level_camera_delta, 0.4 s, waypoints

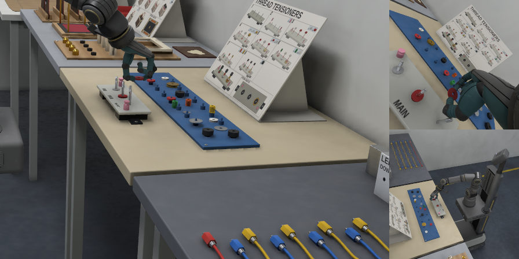R -103 393 1549, 4 100 2, 88 -5 47, 10, tips 15 23 91, 15 53 92, 6 37 54. Base. Camera 470, 3 31 95, 100 -8 0

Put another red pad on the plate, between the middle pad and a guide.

R483502464499505500490t500503499i500495498m500500500 B500500500
